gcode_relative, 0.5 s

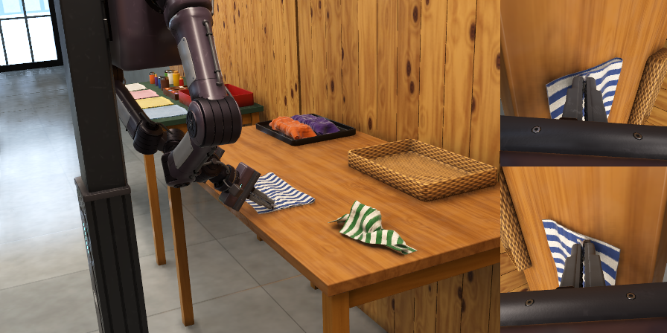R 281 -124 24, 79 0 -62, -62 0 -79, 3. L 279 126 24, 79 0 -62, 62 0 79, 3. Base. Camera -297 -1459 588, 35 88 -30, 92 -39 -6

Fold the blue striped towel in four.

T1 G91 G1 X-0.3 Y0.4 Z0.7 A0.1 B0.2 C0.0 S8.5
T2 G91 G1 X0.1 Y-0.5 Z-0.1 A0.0 B0.0 C0.0 S17.5
